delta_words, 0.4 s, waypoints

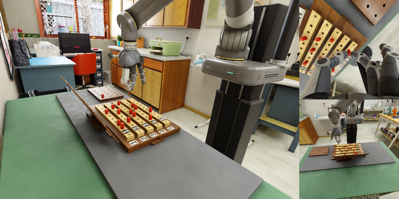R -78 238 738, 1 100 7, 30 -7 95, 5, tips 0 -15 174, 30 97 176, 0 13 177, -30 101 174. Camera 362, 2 37 93, 100 -6 0

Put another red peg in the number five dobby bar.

R right 35 down 21 near 22 tipright 1 close 5t500527485i500497501m500457472r500495502
